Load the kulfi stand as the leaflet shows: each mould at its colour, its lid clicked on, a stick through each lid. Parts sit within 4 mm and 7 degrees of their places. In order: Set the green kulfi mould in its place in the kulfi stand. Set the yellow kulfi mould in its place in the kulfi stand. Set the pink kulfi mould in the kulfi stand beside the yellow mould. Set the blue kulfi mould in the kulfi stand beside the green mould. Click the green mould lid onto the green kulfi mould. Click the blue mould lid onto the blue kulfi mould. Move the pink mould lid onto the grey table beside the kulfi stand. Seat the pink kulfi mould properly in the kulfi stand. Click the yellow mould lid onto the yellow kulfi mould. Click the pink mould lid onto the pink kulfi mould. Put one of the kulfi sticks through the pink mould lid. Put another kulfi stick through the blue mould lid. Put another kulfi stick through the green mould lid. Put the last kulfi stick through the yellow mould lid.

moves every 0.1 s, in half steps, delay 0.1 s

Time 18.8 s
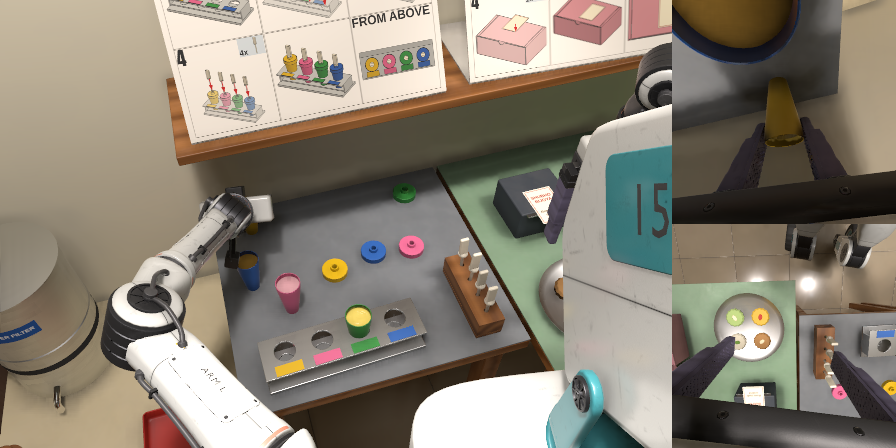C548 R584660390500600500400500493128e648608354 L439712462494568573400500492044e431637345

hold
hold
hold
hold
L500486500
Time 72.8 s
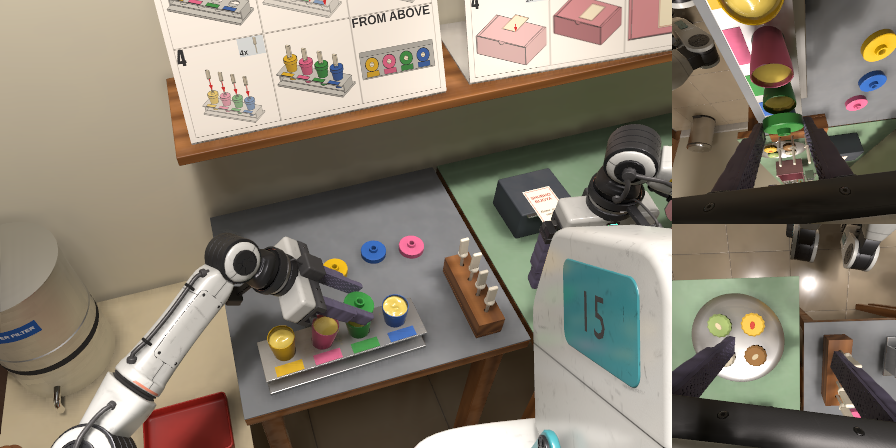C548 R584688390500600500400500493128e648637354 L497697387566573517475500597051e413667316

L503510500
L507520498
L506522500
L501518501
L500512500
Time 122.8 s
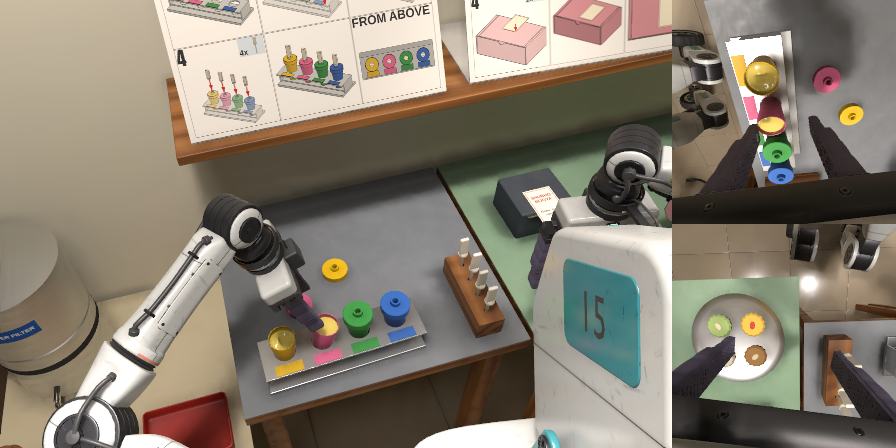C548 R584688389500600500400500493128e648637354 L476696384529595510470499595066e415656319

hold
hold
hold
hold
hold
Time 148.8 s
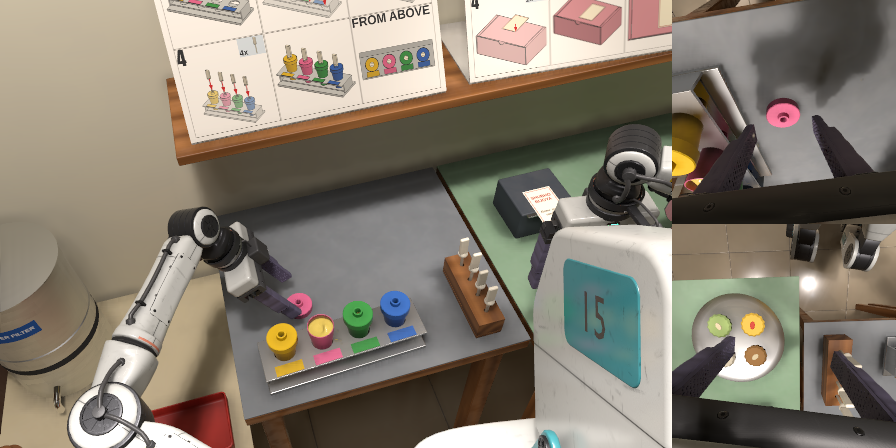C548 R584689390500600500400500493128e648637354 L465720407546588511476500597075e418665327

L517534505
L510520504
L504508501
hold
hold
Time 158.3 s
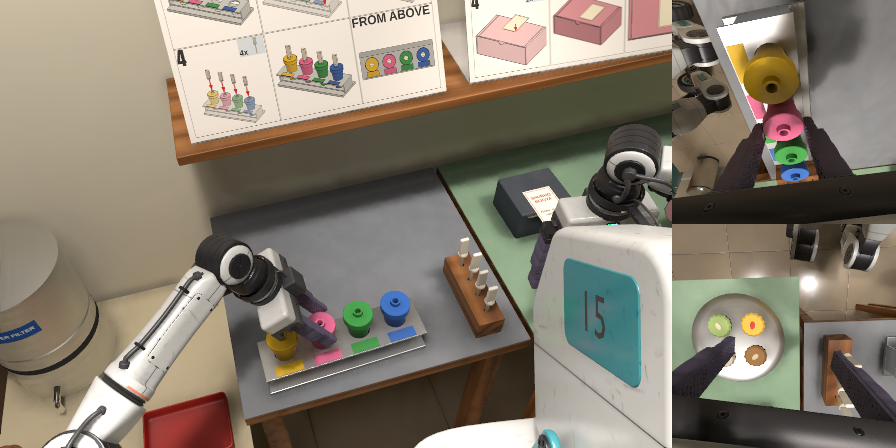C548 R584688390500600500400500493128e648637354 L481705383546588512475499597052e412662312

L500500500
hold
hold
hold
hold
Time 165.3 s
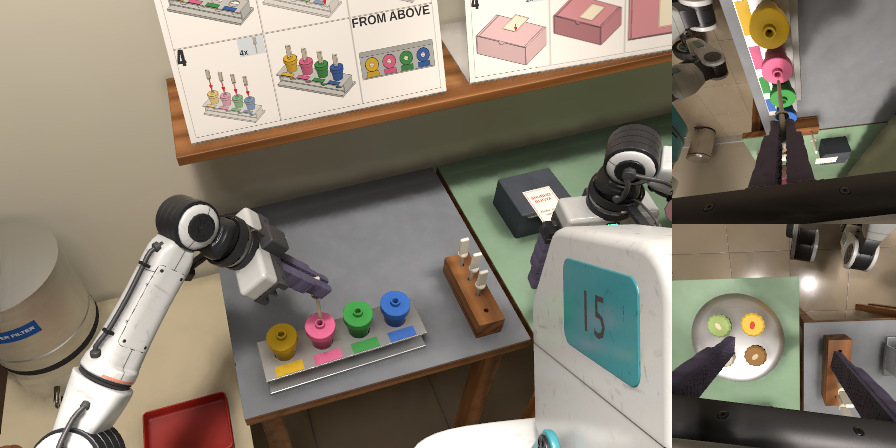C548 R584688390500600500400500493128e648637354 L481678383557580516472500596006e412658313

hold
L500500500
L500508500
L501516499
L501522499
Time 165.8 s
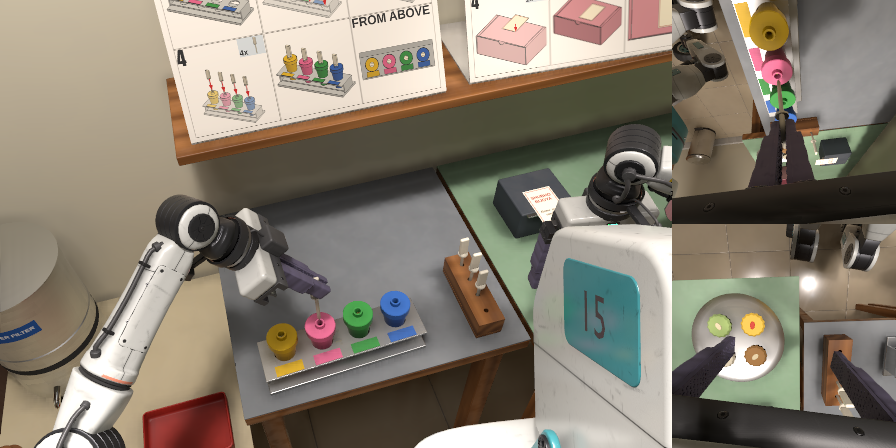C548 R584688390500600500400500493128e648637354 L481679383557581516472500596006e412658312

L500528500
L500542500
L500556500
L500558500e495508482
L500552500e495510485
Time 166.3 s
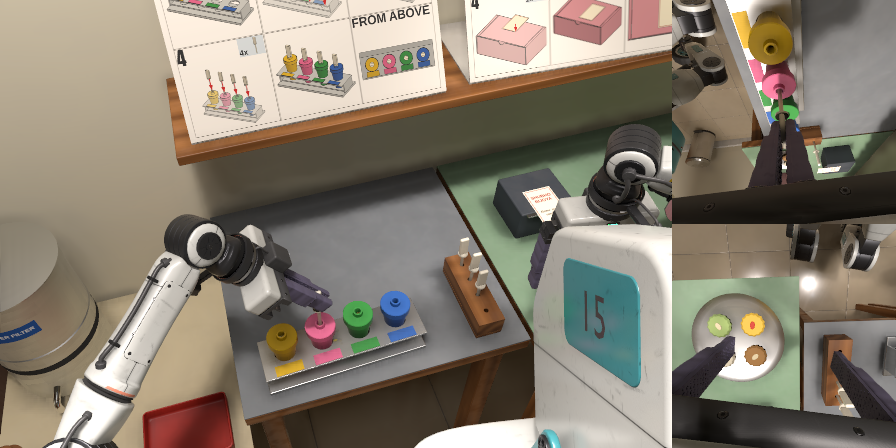C548 R584688390500600500400500493128e648637354 L481691383557581516472500596006e411662309

L500536500e497512492
L500524500e500502497
L500512500e500498497
L500504500500498500516e500502500
hold
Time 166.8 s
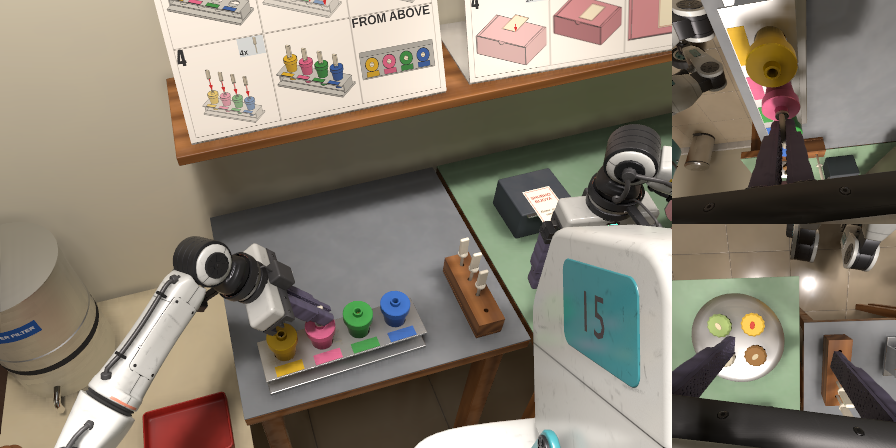C548 R584689390500600500400500493128e648637354 L482698383557581516472500596006e410663307

hold
hold
hold
hold
L500486500
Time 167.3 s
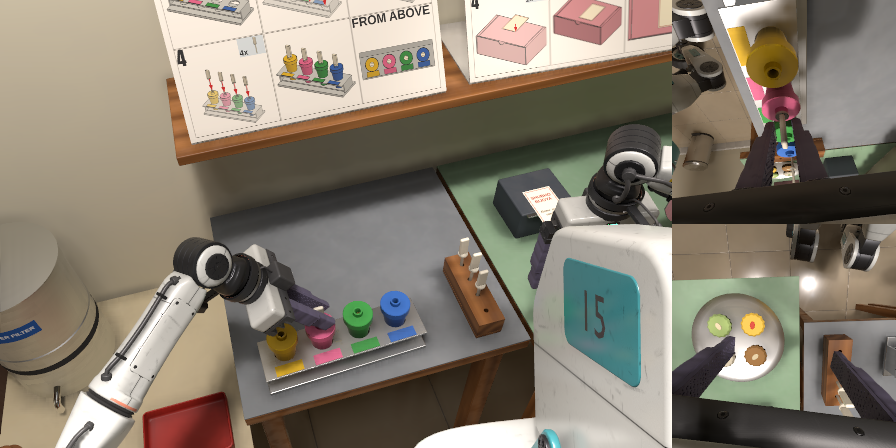C548 R584689390500600500400500493128e648637354 L481698383557581517471500596022e410663307

L500470500
L500466500
L504472501
L522486509
L542500516
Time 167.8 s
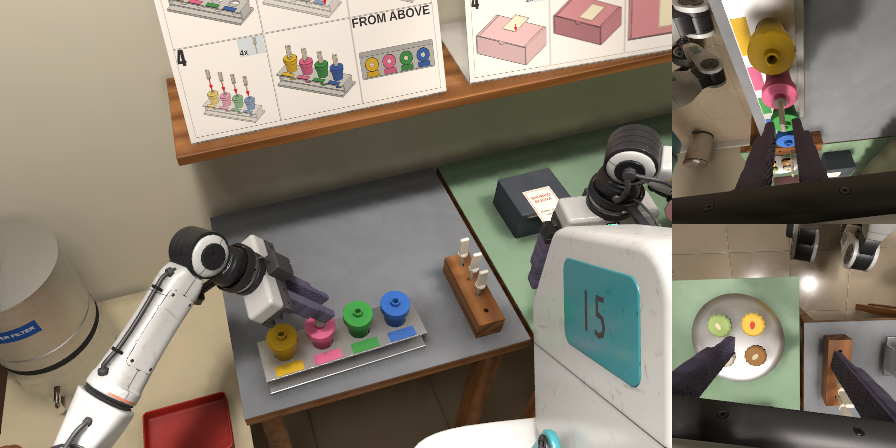C548 R584688390500600500400500493128e648637354 L482691383557581517471500596022e411661310

L565506526501502499500
L583506536501500496500e523484558
L592506541501500493500e528484562
L590506543502500491500e529486558
L589506544504500490500
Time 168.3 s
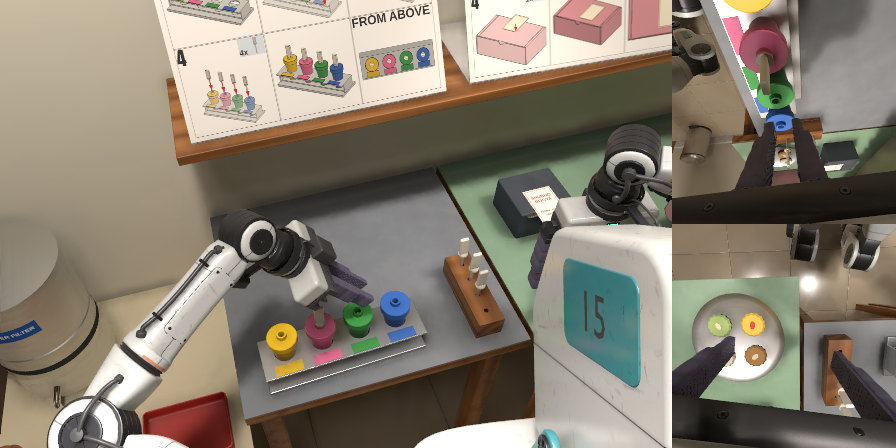C548 R584689390500600500400500493128e648637354 L503693392560579517472501596022e418657326

L591504545505500488500
L591504545504500490500
L591502545505502491500
L591502545505502491500e553498561
L586502542504502493500e556492555
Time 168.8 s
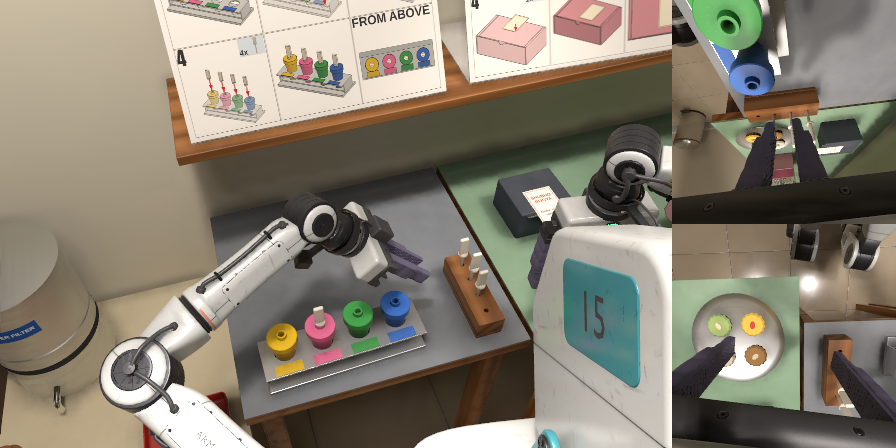C548 R584688390500600500400500493128e648637354 L528694404566573518474500597022e431657343

L571502531501504496500
L552502522
L529500512
L509498505501500499500
hold
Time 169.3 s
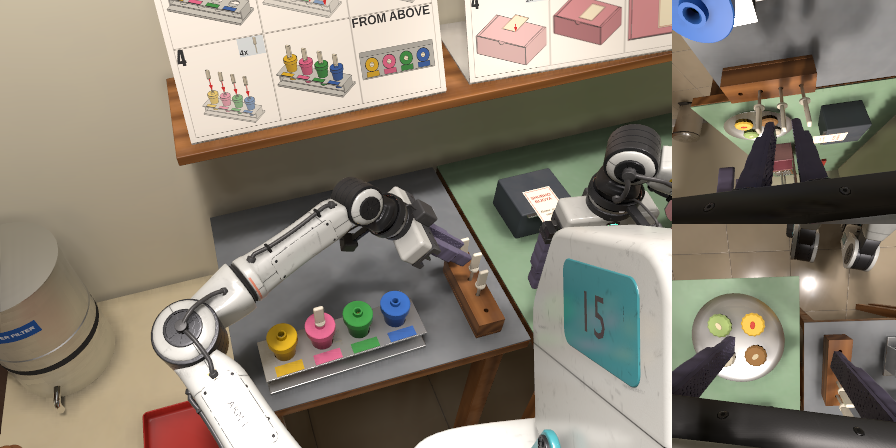C548 R584688390500600500400500493128e648637354 L542694410568571516476501597022e440656351

hold
L520520504
L537538509
L542544510
L537536509
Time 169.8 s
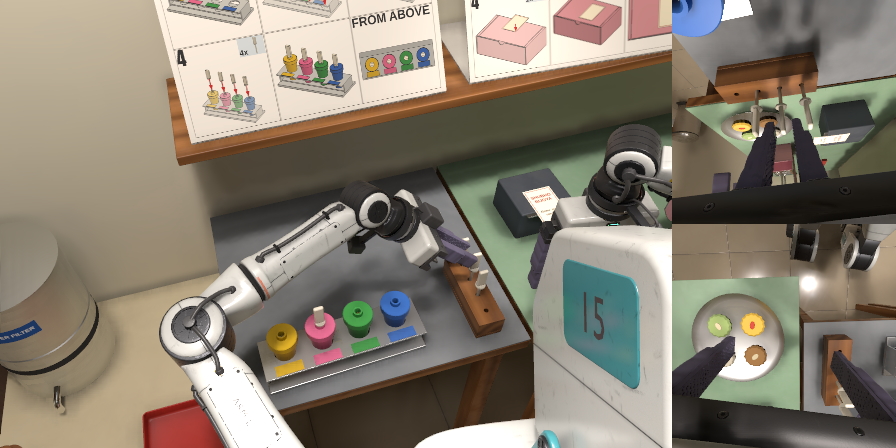C548 R584689390500600500400500493128e648637354 L548701412569571516476500597022e444659354

L526526507
L514516505
hold
hold
L500500500
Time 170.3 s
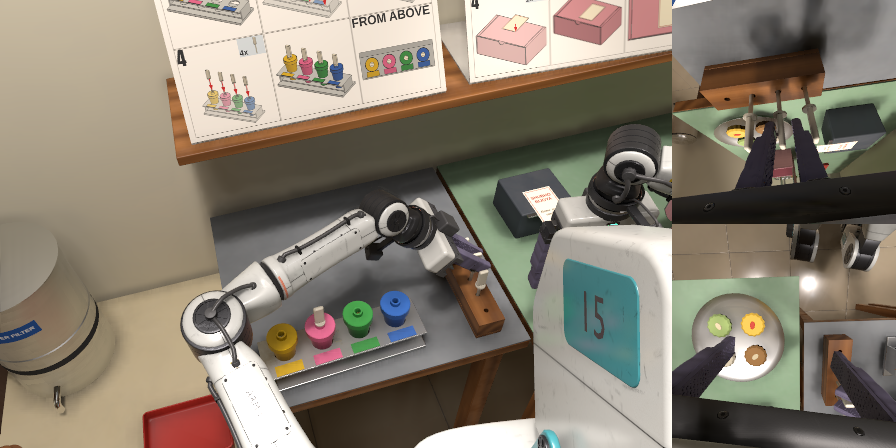C548 R584688390500600500400500493128e648637354 L552705413569571516476500597022e447661356

L500500500501500499478
Le499494499
hold
hold
hold
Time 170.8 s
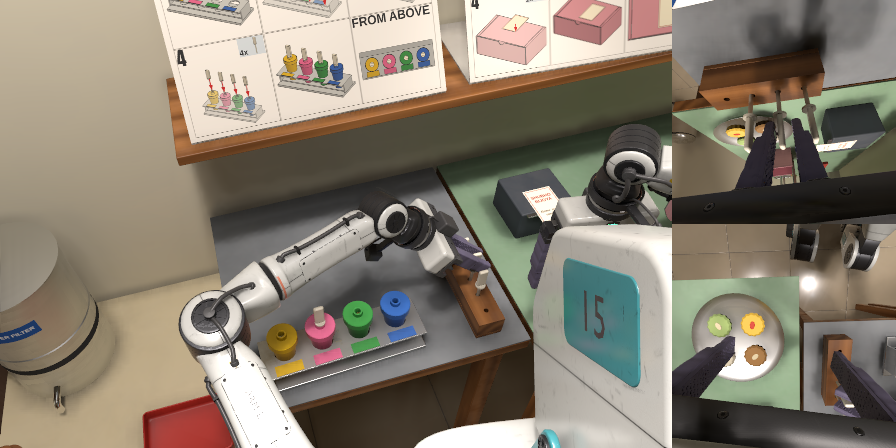C548 R584688390500600500400500493128e648637354 L552705413569570517476500597015e446660356

hold
hold
hold
hold
hold
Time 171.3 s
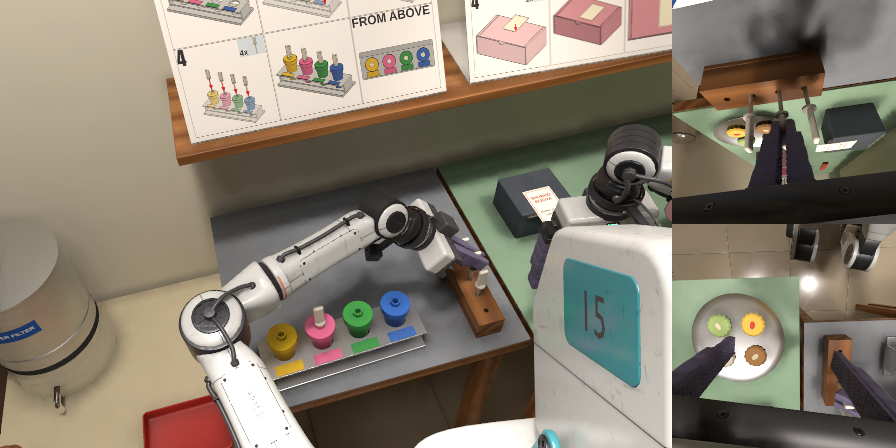C548 R584689390500600500400500493128e648637354 L552705413569570517476500597006e446660356

L500476500
L500454500
L500446500
L497454497
L480464490
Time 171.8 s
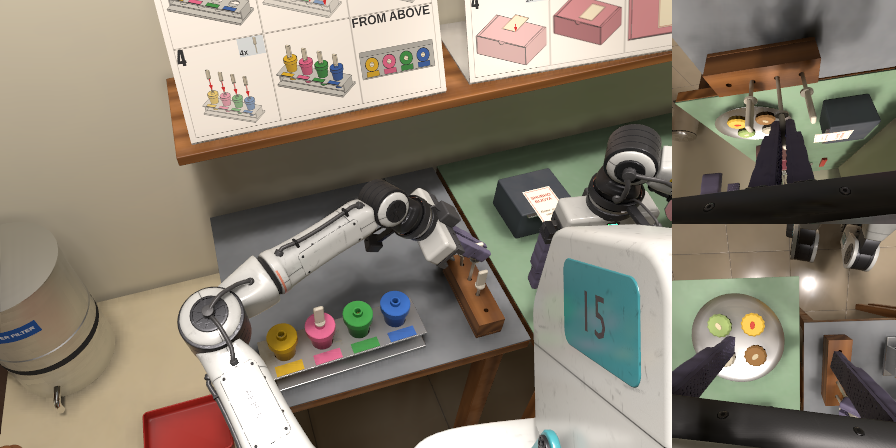C548 R584688390500600500400500493128e648637354 L552696413569570517476500597006e447656356

L459472483e464486474
L439464470500498500500
L425454461
L421448457
L422450455499500501500
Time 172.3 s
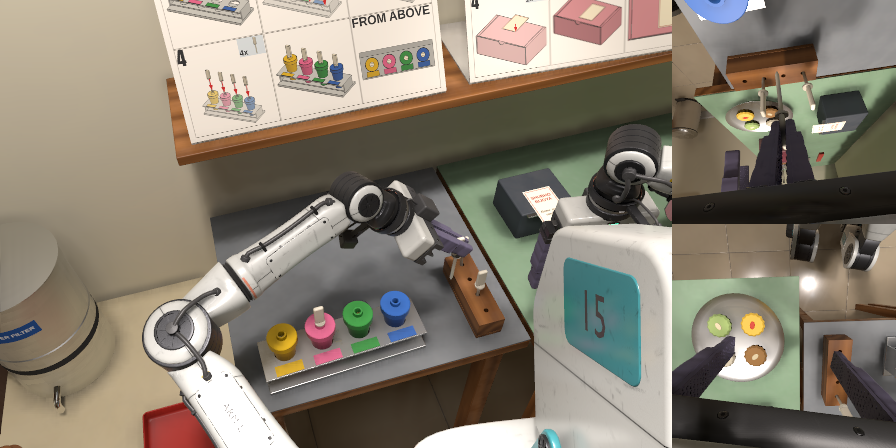C548 R584688390500600500400500493128e648637354 L537685406569570519475499597006e433653344

L419458452500498500500e444492434
L418472451499496499500
L428490460
L446502474499498501500
L472506486
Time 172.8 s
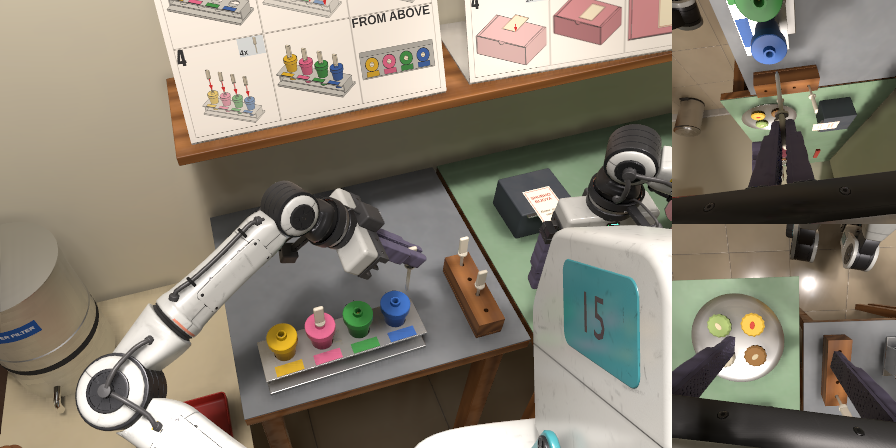C548 R584688390500600500400500493128e648637354 L517677394569570521472499596006e420654328

L491502495
hold
hold
hold
L500508500501500496500
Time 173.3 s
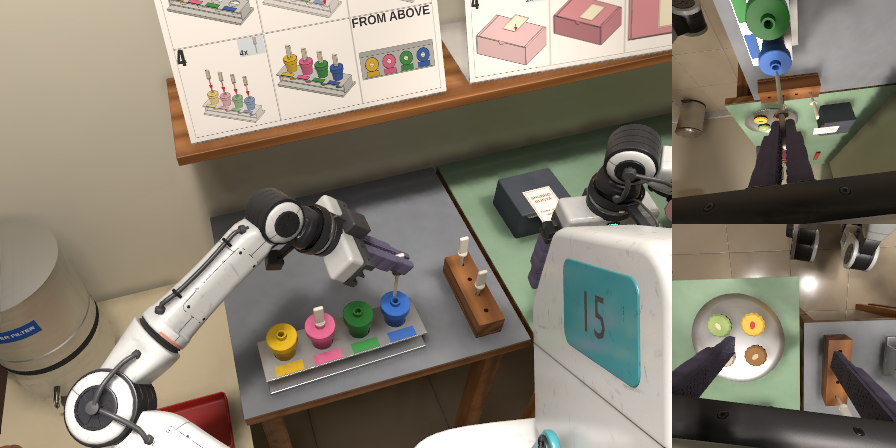C548 R584688390500600500400500493128e648637354 L515678393568570520472500596006e420655328

L500516500501500493500
L499524499
L500530500
L500544500
L500556500
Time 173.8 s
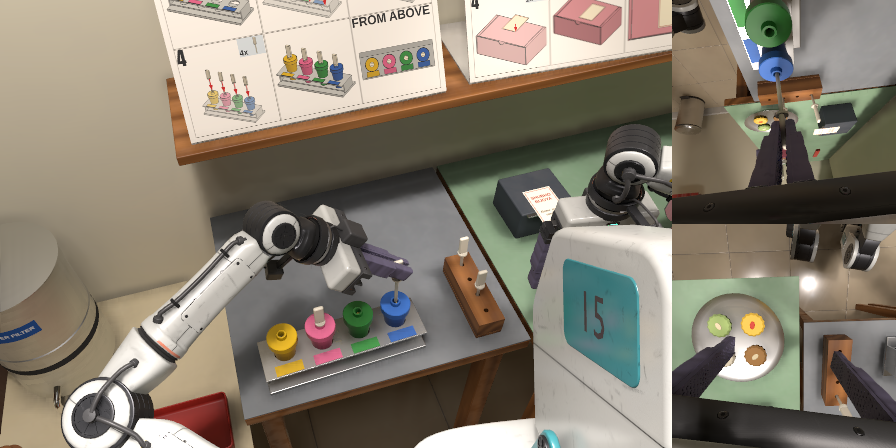C548 R584688390500600500400500493128e648637354 L515684393570568521472500596006e418659326

L500558500e492516491
L501552499e494512492
L500538500
L500524500
L500512500
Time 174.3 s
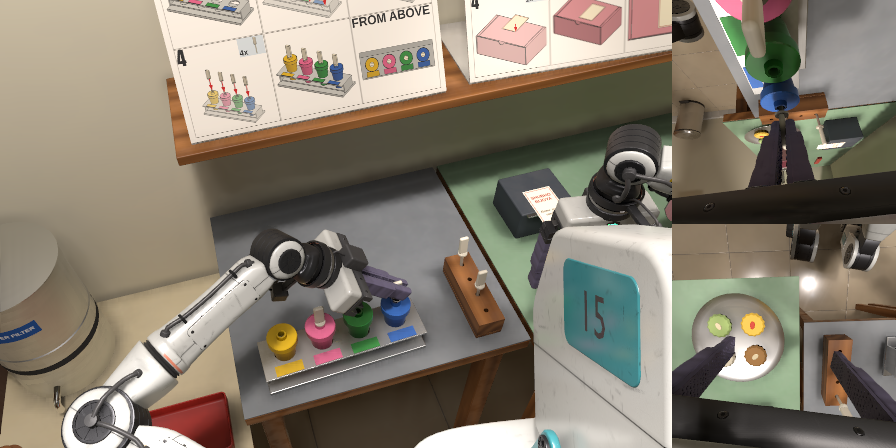C548 R584688390500600500400500493128e648637354 L515697393570568521472500596006e417663324

L499504501500500500516
hold
L500502500
hold
hold
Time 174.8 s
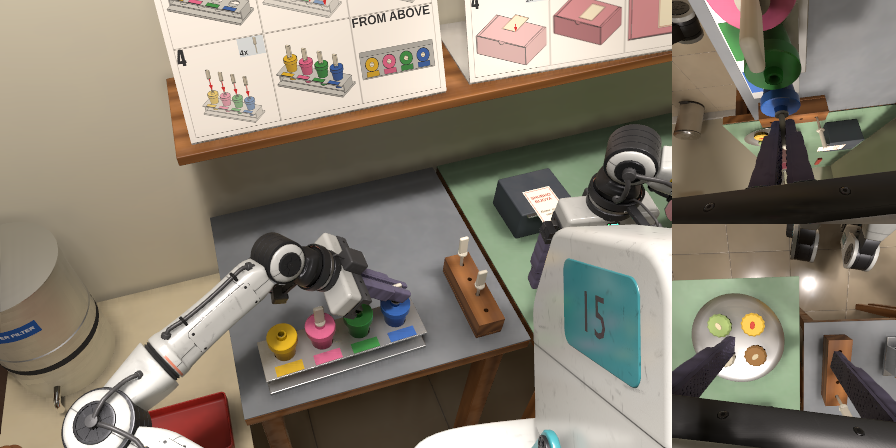C548 R584689390500600500400500493128e648637354 L515698393570568521472500596015e417663324

hold
hold
hold
hold
hold
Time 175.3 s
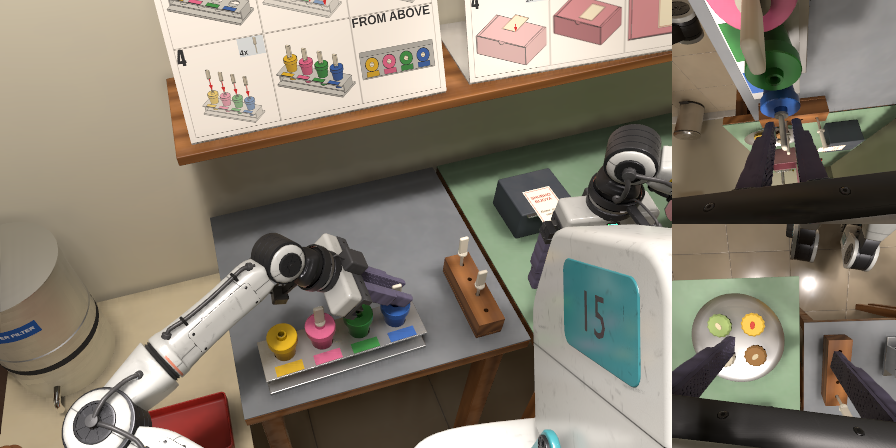C548 R584688390500600500400500493128e648637354 L515698393570568521472500596022e417663324

hold
hold
hold
hold
hold
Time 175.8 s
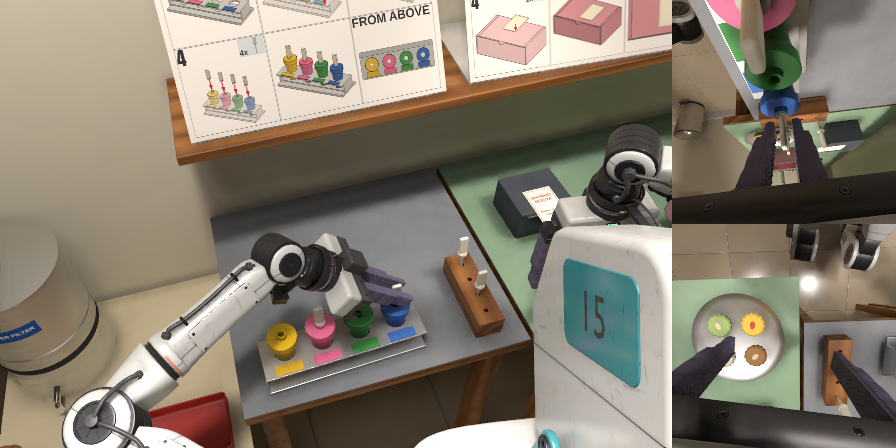C548 R584688390500600500400500493128e648637354 L515698393570568521472500596022e417663324

hold
hold
hold
hold
L500486500
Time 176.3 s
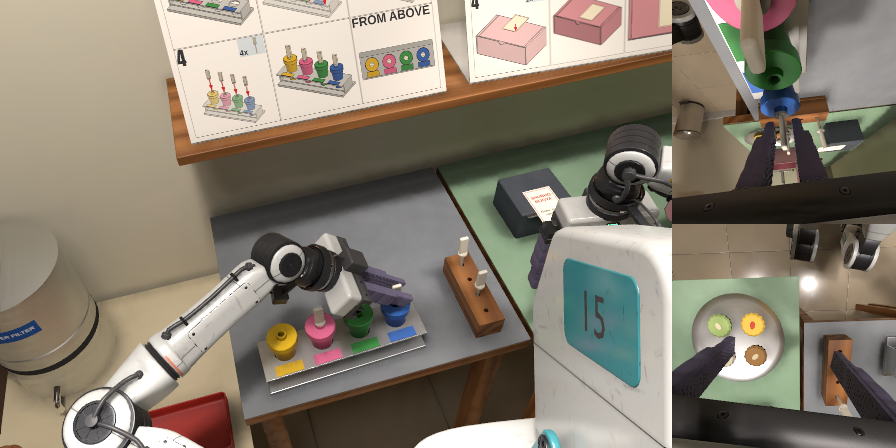C548 R584688390500600500400500493128e648637354 L515698393570568521472500596022e417663324

L500472500
L500466500
L504472501
L519486506
L539498513500502500500
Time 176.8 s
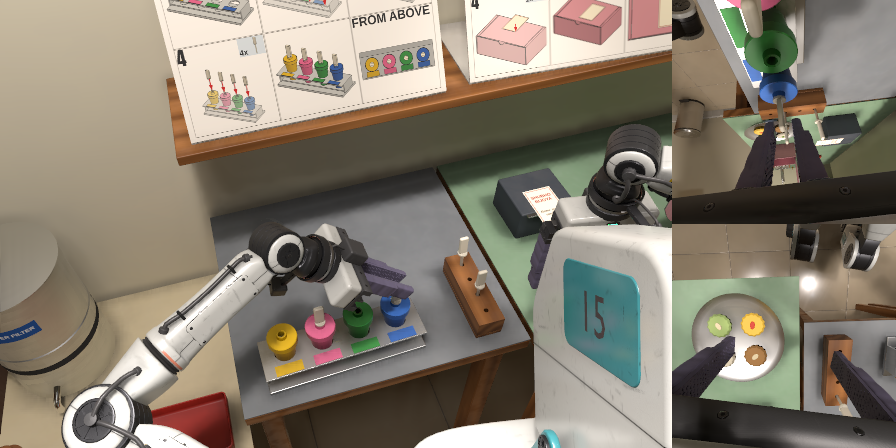C548 R584688390500600500400500493128e648637354 L515691393570568521472500596022e418661326

L562506523500502503500e534482552
L578510529499502504500e546480565
L585510530500504503500e557482569
L584512526500504503500e559484563
L569510518500504503500e551486548
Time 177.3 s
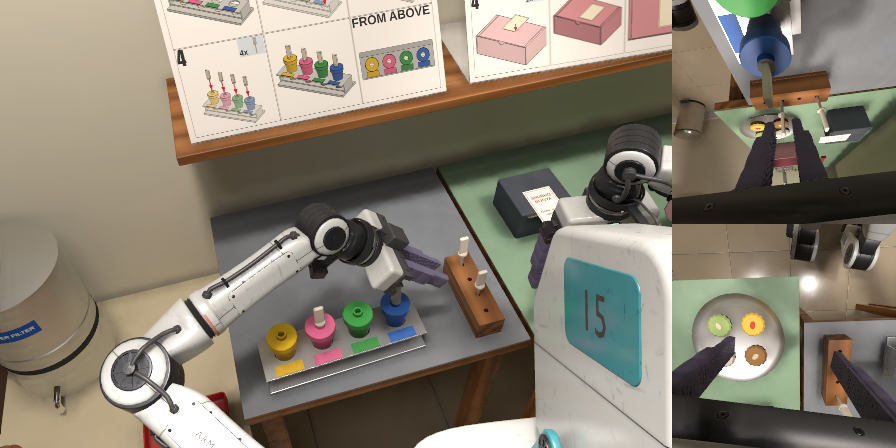C548 R584689390500600500400500493128e648637354 L535693400569570518475500597022e431656343

L553506510e537492533
L527502503
L507500501
hold
hold
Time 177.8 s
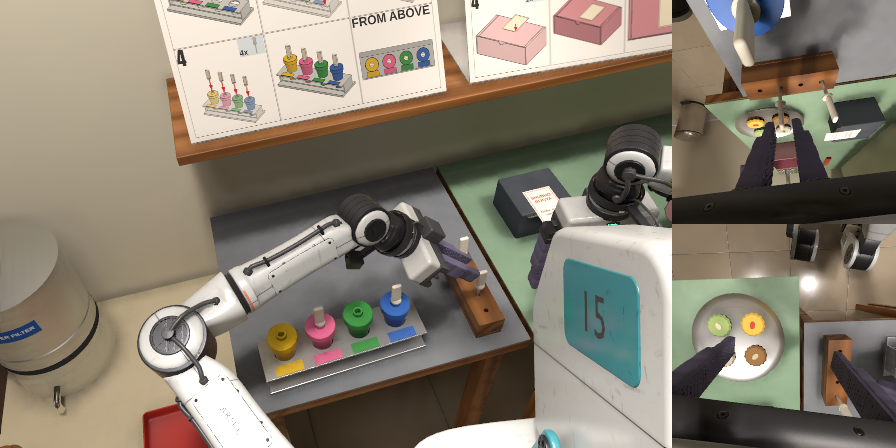C548 R584688390500600500400500493128e648637354 L544694402569571517476500597022e436655348

hold
hold
hold
hold
hold
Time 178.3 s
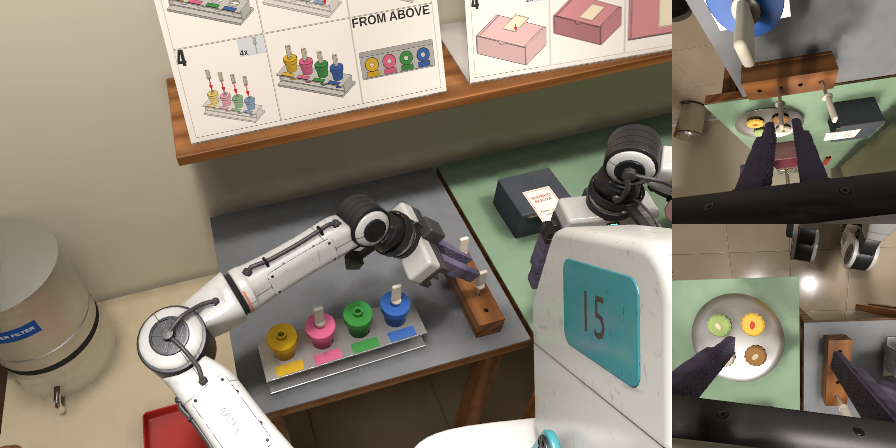C548 R584688390500600500400500493128e648637354 L544694402569571517476500597022e436655348

L503504500
L517520505
L533536508500502500500
L537542509
L535538509
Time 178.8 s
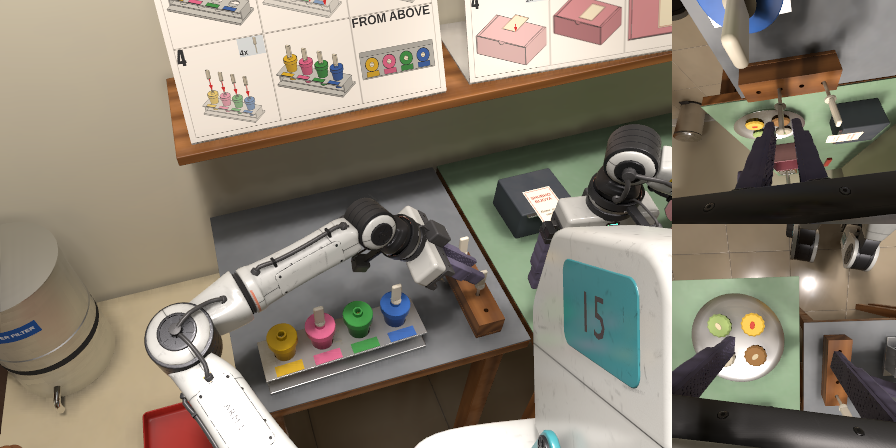C548 R584689390500600500400500493128e648637354 L549700403569571516477500597022e440657351

L524526506
L514514505
L506506502
hold
hold
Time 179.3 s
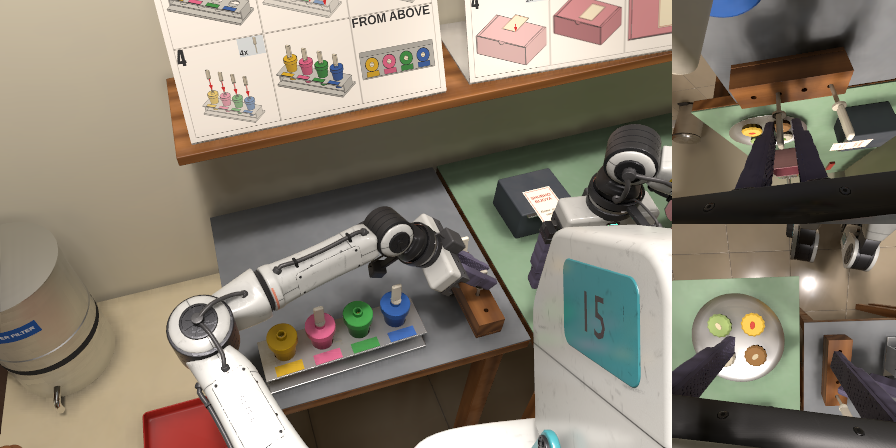C548 R584688390500600500400500493128e648637354 L553705404569571517477500597022e443659354

L500500500500500500478
hold
hold
hold
hold
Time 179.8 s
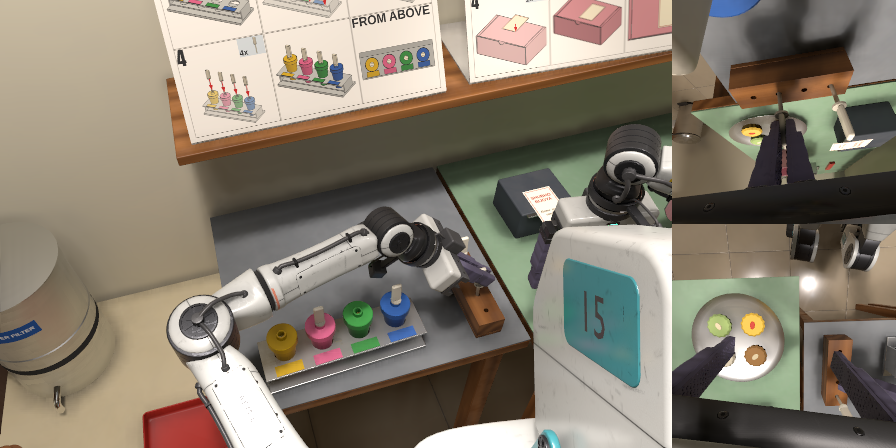C548 R584688390500600500400500493128e648637354 L553705404569571517477500597006e443659354

hold
hold
hold
hold
hold
